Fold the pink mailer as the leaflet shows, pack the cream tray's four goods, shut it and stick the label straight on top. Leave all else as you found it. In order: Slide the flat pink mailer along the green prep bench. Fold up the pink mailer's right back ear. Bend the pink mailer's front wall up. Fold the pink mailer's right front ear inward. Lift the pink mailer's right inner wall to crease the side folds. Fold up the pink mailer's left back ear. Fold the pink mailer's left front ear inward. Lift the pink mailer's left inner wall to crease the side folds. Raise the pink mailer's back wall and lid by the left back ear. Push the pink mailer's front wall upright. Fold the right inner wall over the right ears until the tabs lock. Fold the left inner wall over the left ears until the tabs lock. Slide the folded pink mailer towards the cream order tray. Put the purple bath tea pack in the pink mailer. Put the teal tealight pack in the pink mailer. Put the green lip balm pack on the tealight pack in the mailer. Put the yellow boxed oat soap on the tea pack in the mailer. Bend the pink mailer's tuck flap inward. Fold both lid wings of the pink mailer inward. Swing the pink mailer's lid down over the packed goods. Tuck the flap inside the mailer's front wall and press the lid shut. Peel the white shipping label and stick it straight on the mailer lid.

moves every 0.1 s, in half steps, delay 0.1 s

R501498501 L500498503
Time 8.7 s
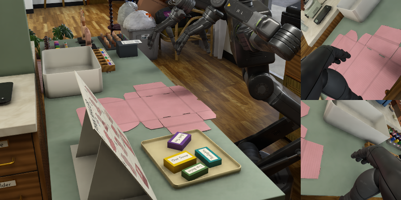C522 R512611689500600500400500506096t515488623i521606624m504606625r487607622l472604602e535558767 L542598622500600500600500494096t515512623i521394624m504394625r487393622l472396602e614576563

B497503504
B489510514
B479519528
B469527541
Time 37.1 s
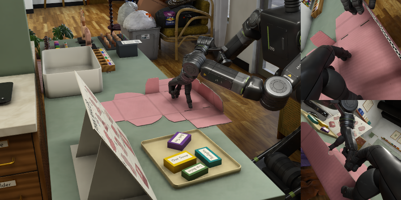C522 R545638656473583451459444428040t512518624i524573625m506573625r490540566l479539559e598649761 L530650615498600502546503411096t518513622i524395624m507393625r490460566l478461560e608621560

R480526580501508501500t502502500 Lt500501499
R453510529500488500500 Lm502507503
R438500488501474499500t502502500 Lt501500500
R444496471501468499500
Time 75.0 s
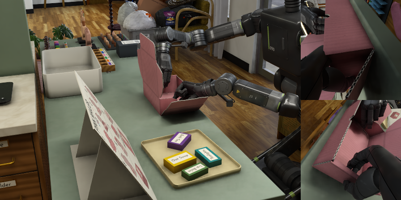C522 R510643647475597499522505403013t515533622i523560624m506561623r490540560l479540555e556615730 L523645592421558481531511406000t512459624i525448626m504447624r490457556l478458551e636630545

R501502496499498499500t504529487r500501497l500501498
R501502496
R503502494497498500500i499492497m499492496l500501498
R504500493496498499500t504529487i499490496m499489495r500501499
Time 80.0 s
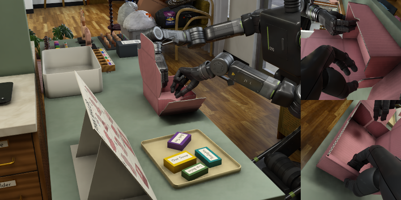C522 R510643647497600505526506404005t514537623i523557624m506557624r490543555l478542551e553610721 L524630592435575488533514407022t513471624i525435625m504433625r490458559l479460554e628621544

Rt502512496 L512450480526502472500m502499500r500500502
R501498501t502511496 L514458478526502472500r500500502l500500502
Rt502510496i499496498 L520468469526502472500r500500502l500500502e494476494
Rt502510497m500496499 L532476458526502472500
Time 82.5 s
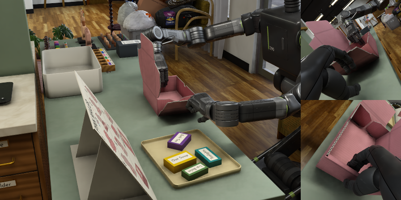C522 R510643646498600505526505404008t514535625i524558624m506557625r490541561l479539556e553609721 L541638558476579557531562428032t515477624i524430625m507430625r490460566l479461559e625620545

R503502506t501501499
Rm500499500
Rm500499500r500500502
Rt500502500m500498500
Rt500504499i500498499m500496498r500500501l501500499 L500496506
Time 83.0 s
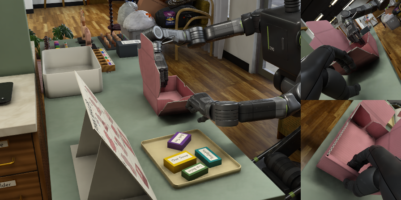C522 R510642647498600505526505404008t515535624i524558626m506558625r490541562l478539558e553609721 L541638558476579557531562428032t515477624i524430625m507430625r490460566l479461559e625620545

Rr500500499l501500498 L480482514508506503500
Ri500499500m500498499 L457468525518514507500
Rt499502500 L456456540520512509500
Rt499503500m499498499 L472452555515506507500
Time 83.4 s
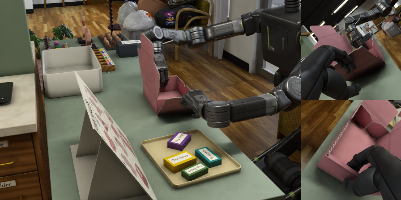C522 R510643647498600505526505404007t515535624i524558626m507557625r490541561l479539556e553609721 L534633563477571566524570433031t515477624i524430625m507431625r490460566l479461559e614615551

L485454562510502504500
Rt500502499m500499499 L486460566504500501500
Rm500499500r500500501l500500501 L481476572503500500500
Ri500500499r500500502 L478494575503502500500e488516517
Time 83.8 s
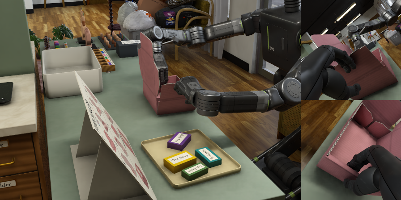C522 R510643647498600505526505404008t514535624i524558626m506557624r490541561l479539556e553609721 L531625575476568569522573436031t515477624i524430625m507431625r490460566l479461559e614618552

Rt500502500 L479506568506502503500
Rm500499500r500500502l500500501 L487510552508502503500m499499501
Rt500503499m500498499 L491514539
Ri500499500m500499499 L492518532m500499500
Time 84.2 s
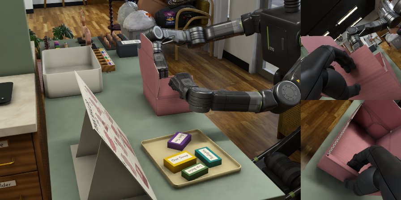C522 R510642647498600505526505404008t514535625i524558625m506557625r490541562l478539557e553609721 L527627587477565573520576439031t515477624i524431625m506430625r490460566l479461559e613623556

Rt501502499 L497518523
Rm500498499 L500510514i499500501
Rt500505499i499498500m500496499r500501500l501500499
Rt500506498r500501499l501501498
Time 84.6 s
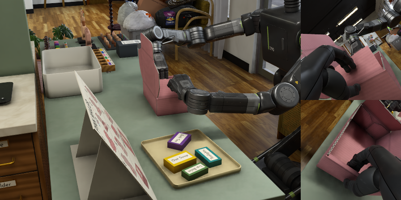C522 R510642647498600505526505404008t514535624i524558625m506557625r490541562l478539557e553609721 L526629591476564573520577439032t515477624i524430625m506429625r490460566l479461559e612625558

Rt500506499r500501498 Lm500501500
Rt500504499m500498499l500501498 L500502503497500500500
Rt500503499i500500499m500499499l500500499 L498510510485500496500
Rr500499501 L494518517470502490500
Rt500502500i500501500m500499500r500499502l500499501 L494518517463502488500i500503499
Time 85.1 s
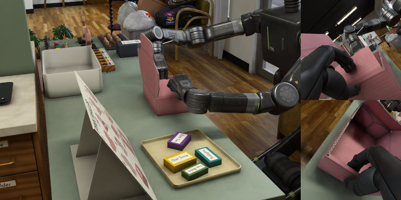C522 R510643647498600505526505404007t514535624i523557625m506557625r490542560l479540555e553609721 L526630591477567571521574436033t515477624i523428626m506430625r490460566l479461559e612624558

Rt500503499i500499500m500498499l500499502 L496514515461500488500i500504499
Rt501507498i500497499m500496498r500500501l501500500 L498512513461500488500i500501499
Rt501506499m500497499r500501499l501501499 L498512513462500490500e490468493
Rt500505499i500498500 L498512513463498497500i500499500m500500501
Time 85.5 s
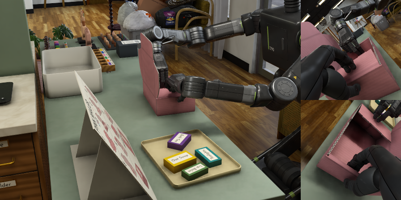C522 R510643647498600505526505404007t514536624i523558625m507557624r490541561l478539556e553609721 L525634593484585551525553419031t515477624i523431625m506430625r490460566l479461559e610619557

Ri500499500 L498514513462498504500t501497500i500501500
Rt500504499m499498499 L500516511463498508500t501493499i500503500m500502500r500500498l500500499
Rt500503499i499500500m499499499 L498516510462498509500m500503499r500500497l500500497
Rt500502499i500501500m500499500r500499501l500499501 L498520510462496509500
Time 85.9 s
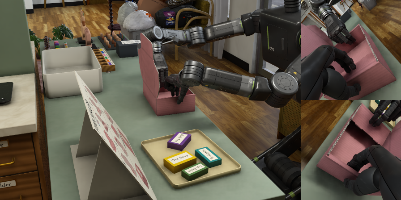C522 R510643647498600505526505404007t514536624i524557625m506557625r490542560l479540555e553609721 L524637594482596523526527408030t515476624i523432625m507431625r490460565l479461559e610614554

Rr500499502 L498520510463494508500r500500497l501499497
Rt501501500m500499500l500499502 L500518508465494504500t500496499i500501500m499500500r500500497
Rt501502500i500499500r500500502 L501516507467494501500t500497500m500499501l500499498
Rt501503499i500498500m500498499 L500512506480496500500t500499500i500499500m500499500r500499498
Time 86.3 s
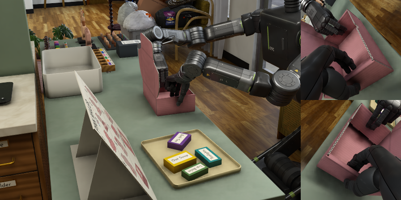C522 R510643647498600505526505404008t514535624i524558625m506557625r490541561l479539556e553609721 L524640594478597500529507404028t515475624i523432625m506432624r490460562l479460555e611613553

L500504503493498501500m500499500r500499500l500500501
Ri500499500m500499500 Lt500499500m500499500
Rt500502500 Lr500500502
Ri499500500 Li500502500
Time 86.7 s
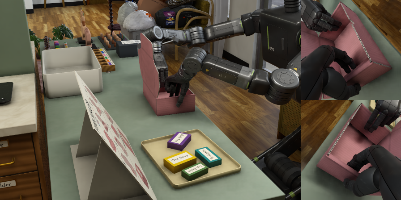C522 R510643647498600505526505404008t514535624i524558626m506558625r490541561l479539557e553609721 L523642595477597490531498405031t515477624i524430625m506431625r490459561l479460556e610612553

Rr500500502 L503502500499498499500t501489498i499506499m500504499
Rt500501500l500500501 L500506497494498497500t501486497i499507499m500505498r500500499
Rm500499500r500500503 L500506497494498497500t501485496i499508498m500506498
Ri501500500 L499506499496498499500t502487497i499508499m500506499l500500499
Rt501501500 L500504500499498499500t502487497i499508498m500505499
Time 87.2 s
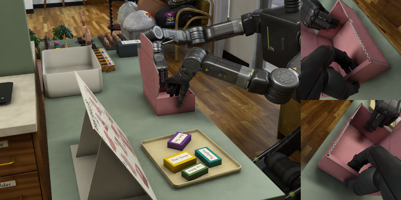C522 R510642647498600505526505404008t514535625i523558626m506558625r491541562l478539557e553609721 L524643594479597487532494405022t515471623i523434625m506434624r490459561l479460556e610611553

L500502500501500499500t502487497i500507498m500505499
Rm500500499l501500501 L501502499503502500500t502485496i499508498m500506498r499499499
Lt502484496i499509498m499507498l501500499
L503502500503500500500t502483495i499510498m499508498
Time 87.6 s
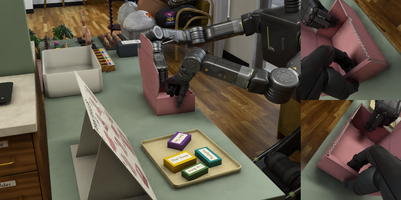C522 R510642647498600505526505404008t514535625i524558626m506558625r491541563l479539558e553609721 L523643593479597487532494406019t515470623i523436625m507436624r490459561l478460555e610611553

L501502499503500500500t502482494i499511497m499509497r500500499
L501502499503500500500t503480493i499512496m500510496
L501504499503500500500t503478493i498513496m500511496r500500499
L500504500503502500500
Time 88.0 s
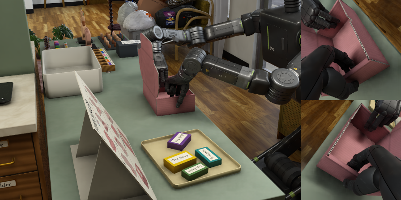C522 R510642647498600505526505404009t514535625i524558626m506558625r491541563l479539558e553609721 L524643593478597488532496405017t515469623i524437625m506437624r490459560l479460554e610612553

L501502501503502500500t503477492r500499499l500499499
Lt503475491i498513495m499511495
L500504500503500500500
L501504499507502502500t504474490i499514495m499512495r500500499l500500499
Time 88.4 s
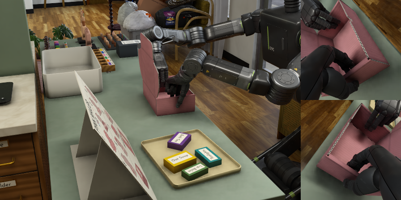C522 R510642647498600505526505404009t514535625i524558626m506558625r491541563l479539558e553609721 L524643593478597489531497405017t515469623i523437625m506437624r490458559l478459553e610612553

L503502494517506506500t504472489i499514495m500512495
L502502493527510507500
L503502494530514507500t504472488i497516494m500513494r500499499e514520497
L503502494531514509500i497517493m499514493
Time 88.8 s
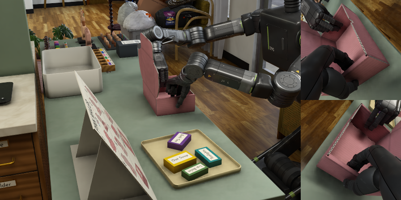C522 R510642647498600505526505404009t514535625i524558626m506558625r491541563l479539558e553609721 L524643592474597500528508404014t515467623i524437625m506438624r490458558l478459552e612615552

L503502497534514509500
L503500497534514509500t503476489i498516493m499514493r500500499l500499499
Rm500500501r499499503l500500501 L501498499532514508500t503475489i498514494m499513494
Rt501502499r499499504 L501498499532514508500
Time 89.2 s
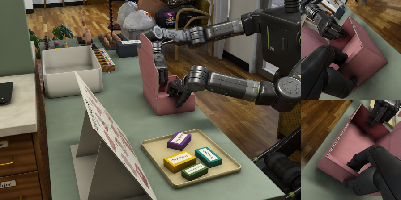C522 R510642647498600505526505404009t514534625i524558626m506558625r491541563l479539558e553609721 L524643591470592523517530406004t516461621i522442623m506442623r490457557l478459552e614619552

Rr499500503 L501500499534514509500
Rt501503499r500500504 L500498500528510506500t503478490i498517493m500515492r500499499
Rt501503499r500500504
Rt501503499r500500505 L500498503508502503500
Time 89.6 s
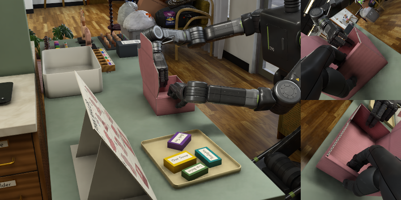C522 R510642647498600505526505404009t515534625i524558626m506558626r490540564l479539559e553609722 L524643591468585543508548412004t515460621i522440624m505441624r490457556l478458551e613622556

Rt501503499
Rt501503499r500501504
Rr500501504 L501498504506502500500
Rt500504499 L501496507497498494500t502478491i499517494m500514492
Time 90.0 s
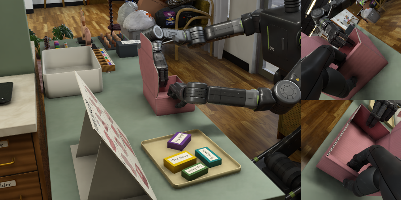C522 R510642647498600505526505404009t515534624i524558626m506558626r490539565l479539559e553609722 L524643591468584543508548413004t515460621i522440624m505442624r490456556l478458551e613623556

L498494510489494489500
L498494513480490486500t502479492
Rr500502504 L498496513479490484500t501480492i498514494m499512493
L498498513476492481500t501482493i498512495
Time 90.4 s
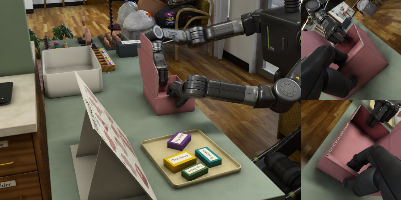C522 R510642647498600505526505404009t515534624i524558626m506558626r490540565l479539559e553609722 L524643591472590533516538409004t515461622i523443624m506442624r490456556l478458551e613620554

L498498513473492478500t501484493i498510495m499509494
L498500513471492476500t501485494i499509496m500508495e472458508
Rt500505500 L500504511471492476500t501485495i499507497
Rt500505500 L501512510471494473500t502483494m500506497
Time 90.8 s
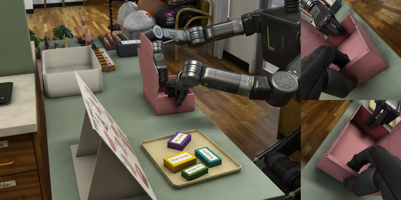C522 R510642647498600505526505404009t515534624i524558626m506558626r490540566l479539559e553609722 L524643592485598513526517405004t514463622i523444623m505443623r490456555l478458551e609613555

Rt500505499 L500520508474496473500
Rr499500504 L501528504483498480500t503480493i499508497m500508497
Rm500500499 L504538501
L504542499t505477491i499507498m500506498
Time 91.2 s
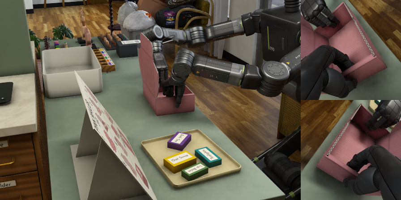C522 R510642647498600504526505404008t515535625i524558626m506558626r490541566l479539559e553609721 L524643593499600495530496405004t513465623i523446623m505445622r490456554l478458551e603607559

Rr500500503 L506546497
Rt500504498 Lt504478492i499505499
Lt504479492m500504499
Lt504480493i499504498
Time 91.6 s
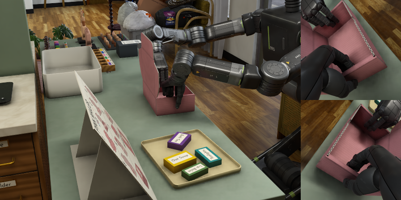C522 R510642647498600504526505404009t515535624i524558626m506558625r490540566l479539559e553609721 L524644593498600494530495405004t514466623i523447623m506446622r490457553l478458551e602607560

Rr500500502 Lt504481494i499503499m500503500
Rt500505499 L507542496t503483495i499502499m500502500
R503506500 L511536497t503484495
R506506503501502499500r501499502 L517524500502496490500t503485495i500502499m500501499
R507506504 L521510502502494490500t503486496i500501500m500501500
R511506506500504497500 L525498506502494493500t504487496m500501500
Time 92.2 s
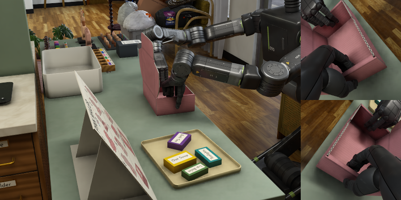C522 R510642648498600505526505403008t515535624i524558626m506558625r490540566l479539559e553609722 L524644593499600494530495405005t513466624i522446623m506445623r490457554l478458551e603607559

L524492505501494496500t504487496
Rt501506498 Lt503489497
R504506504501502499500 Li499505498m500504498
Rr499500502 Lt502491497
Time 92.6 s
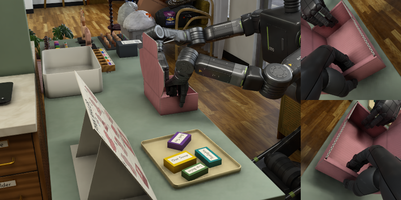C522 R511642648498600504524505403009t514534624i524558626m506558625r491540566l479539559e553610724 L528643594501600494533494406006t513464624i523444625m506443624r490456555l478458551e605608556

Lt502492498i500504499
Rr499499501 Lt502493498i500503499m500503499 B501501500
B505507500
Rt502506499 Lt502494498 B512519500
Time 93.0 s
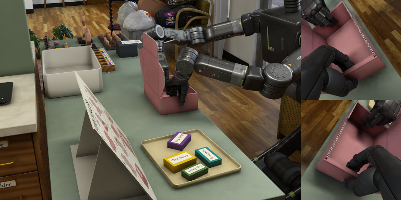C522 R511642648498600505524505403009t514535624i524558626m506558625r490540567l479539559e553610724 L527643594502600494533494406006t513465624i523444625m506443624r490456555l478458551e605608556

Lt501495499m500502499r500501501 B520532501
Li500502499 B526541501
Rr501500501 Lt501496499l501501501 B529546501
Rm500499500 Lr500501502 B529546501
